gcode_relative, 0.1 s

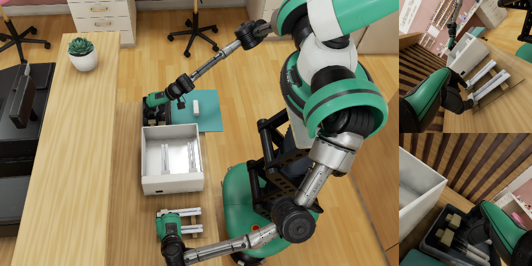R 568 -169 31, 23 8 -97, 97 4 23, 9, tips 13 31 124, 15 65 125, 7 45 62, -11 43 56, -22 42 51. L 485 330 69, 19 -24 -95, -1 97 -24, 19, tips 15 -23 124, 15 -71 125, 6 -44 74, -10 -40 66, -21 -39 60. Base. Camera 427 716 1134, -4 -58 -81, -100 4 2

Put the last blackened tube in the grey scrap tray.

T1 G91 G1 X-0.3 Y-0.1 Z-1.3 A0.0 B0.0 C0.0 S0.0
T1 M100 (thumb) -3.0 -16.0 7.0
T1 M100 (index) -3.0 15.0 6.0
T2 G91 G1 X0.0 Y0.0 Z0.0 A0.0 B0.0 C0.0 S19.2
